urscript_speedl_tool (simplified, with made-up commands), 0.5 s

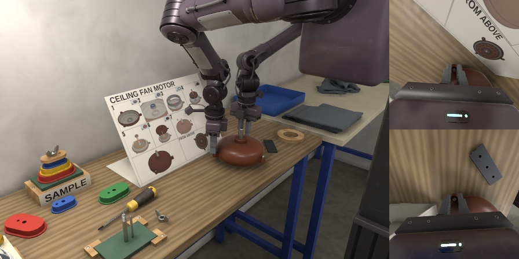R 196 525 1133, 0 100 0, 78 0 -62, 17. L 70 526 1007, 0 100 0, 14 0 99, 12. Base. Camera 577, 0 41 91, 100 -1 0

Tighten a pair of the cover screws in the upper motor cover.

right: speedl(in_tool([-0.004, -0.009, 0.001, 0.00, -0.01, -1.46]), a=5)
right: rq_move(226)
left: speedl(in_tool([-0.004, -0.008, 0.000, -0.01, -0.01, -1.46]), a=5)
left: rq_move(226)
set_base([0.000, 0.000, 0.000])
